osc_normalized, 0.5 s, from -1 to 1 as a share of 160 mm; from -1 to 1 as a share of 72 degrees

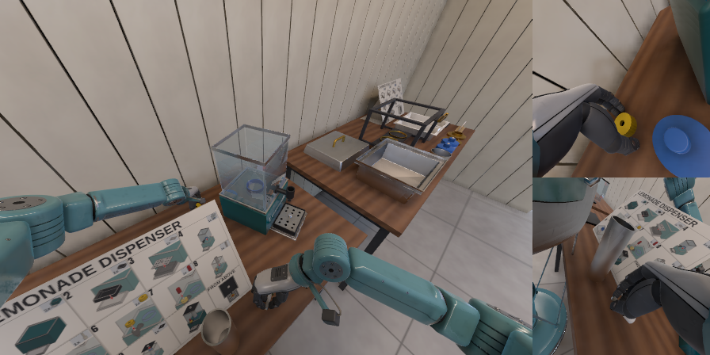R 291 21 75, -18 8 -98, 5 100 7, 4, tips 16 37 124, 21 57 125, 3 55 126. L 615 359 17, 0 0 -100, -97 -26 0, 58, tips 15 -11 124, 21 -83 125, 4 -84 125. Base. Head 6 40. Camera 156 10 603, 76 9 -65, 11 -99 0

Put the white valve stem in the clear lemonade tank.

[0.371, -0.063, 0.219, 0.079, 0.209, -0.170, 1.00, 0.000, 0.000, 0.000, 0.000, 0.000, 0.000, 0.003, -0.010, -0.007, 0.000, 0.000, 0.000, 0.000, 0.000, 0.000, -0.21, 0.000, 0.000, 0.000, 0.000, 0.000, 0.000, 0.000, 0.000, 0.000, 0.000, 0.000, 0.000, 0.000, 0.000]
